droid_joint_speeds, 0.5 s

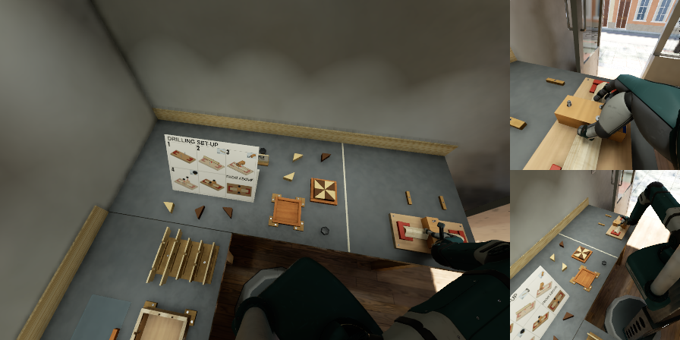R joints 11 79 80 -29 52, 732 -94 56, 46 39 -80, 64 -76 0, 40, tips 15 9 124, 15 86 125, 6 43 74. Torso joints 820. Base. Head 53 60. Camera -20 226 955, 30 39 -87, 79 -61 0

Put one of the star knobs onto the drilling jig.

[0.00, -0.31, 0.25, 0.06, 0.00, 0.59, 0.000, 0.000, 0.000, 0.003, -0.010, 0.000, 0.000, 0.000, 0.000, 0.000, 0.000, 0.000, 0.000, 0.00, 0.00]
